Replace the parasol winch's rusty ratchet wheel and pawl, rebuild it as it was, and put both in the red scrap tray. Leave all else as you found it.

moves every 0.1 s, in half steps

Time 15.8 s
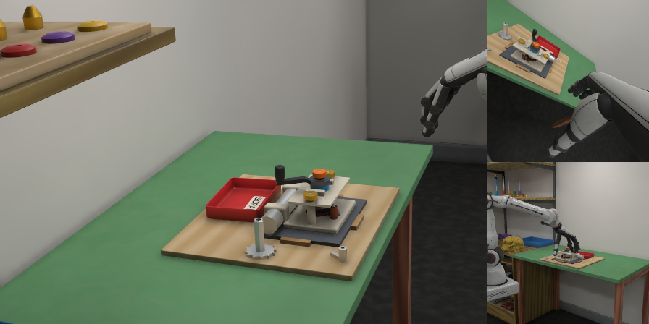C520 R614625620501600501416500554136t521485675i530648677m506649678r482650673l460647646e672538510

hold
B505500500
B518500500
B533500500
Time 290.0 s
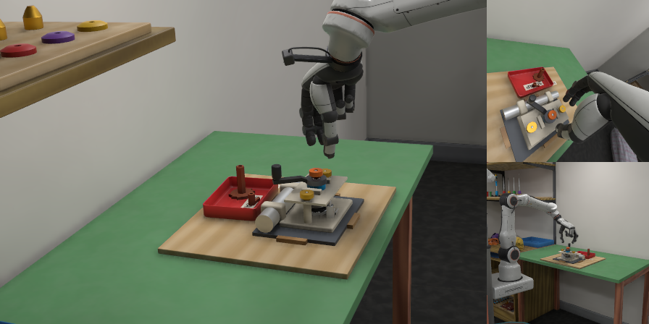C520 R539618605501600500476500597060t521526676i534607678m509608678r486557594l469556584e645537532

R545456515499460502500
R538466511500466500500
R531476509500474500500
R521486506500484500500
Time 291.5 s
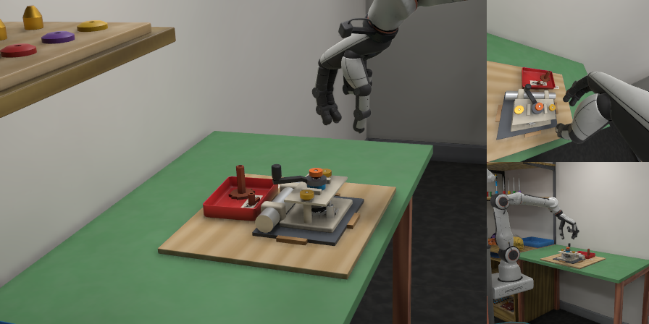C520 R550609608500600500446500584060t521526676i534607678m509608678r486557594l469556584e656538525

done
